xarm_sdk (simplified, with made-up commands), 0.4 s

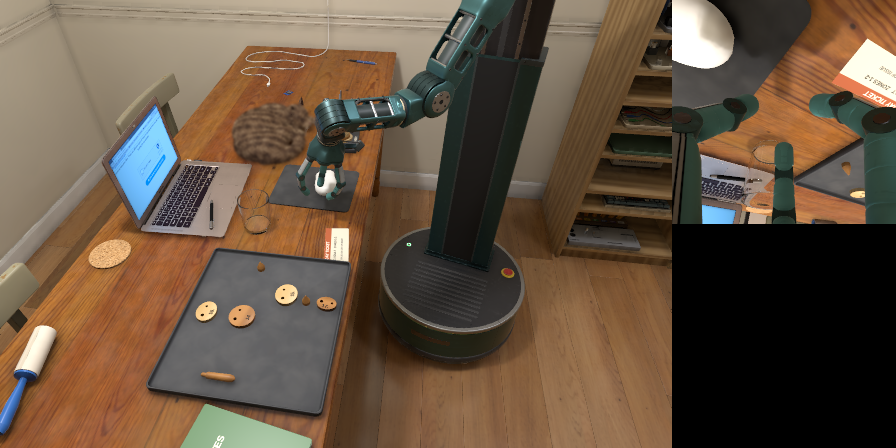R 408 -325 86, 15 -15 -98, 94 34 9, 50, tips 0 -33 153, 29 17 153, -29 17 153. Base. Camera 1265 131 827, -67 -32 -67, -41 91 -2
arm.set_servo_cartesian([407.6, -325.2, 85.6, 174.6, 10.9, 108.6])
arm.set_gripper_position(286)
arm.move_thumb(0.0, -33.2, 152.8)
arm.move_index(28.7, 16.6, 152.5)
arm.move_middle(-28.8, 16.6, 152.6)
base.move(0.0, 0.0, 0.0)

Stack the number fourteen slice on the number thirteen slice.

arm.set_servo_cartesian([409.6, -325.1, 84.5, 174.8, 10.9, 108.7])
arm.set_gripper_position(287)
arm.move_thumb(0.0, -33.3, 152.8)
arm.move_index(28.9, 16.5, 152.5)
arm.move_middle(-28.9, 16.5, 152.6)
base.move(91.8, -0.1, -0.1)
